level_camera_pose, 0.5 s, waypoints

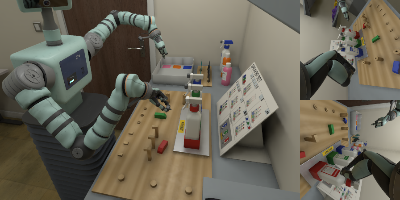R 45 430 649, 68 71 -17, 24 0 97, 5, tips 21 26 104, 13 50 105, 5 38 53. L 60 377 1080, 32 94 12, -36 0 93, 0, tips 18 -37 67, 14 -40 105, 5 -37 62. Base. Camera 647, -3 52 85, 100 5 0
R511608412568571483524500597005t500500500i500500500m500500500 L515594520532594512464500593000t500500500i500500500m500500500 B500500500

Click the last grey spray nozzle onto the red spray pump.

R522600415569571483524500597000t495518493i504482492
